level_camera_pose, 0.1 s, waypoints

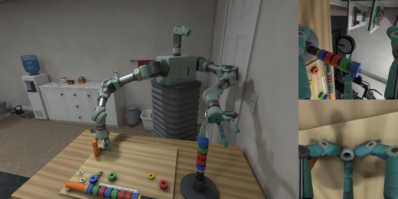R -329 659 836, 0 100 -4, 81 2 59, 30, tips 0 -24 132, 19 11 131, -19 11 132. L 295 394 550, -10 50 -86, 45 -75 -49, 142, tips 0 82 147, 71 -41 147, -71 -41 147. Base. Camera 671, -1 35 94, 100 4 0
R418665459500600496581502559030t500500500i500500500m500500500 L574598388490550414545425451142t500500500i500500500m500500500 B500500500

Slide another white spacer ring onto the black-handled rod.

R418665459500600496581502559035t500499501i503502501m498501501 L574598388491550414545425452142
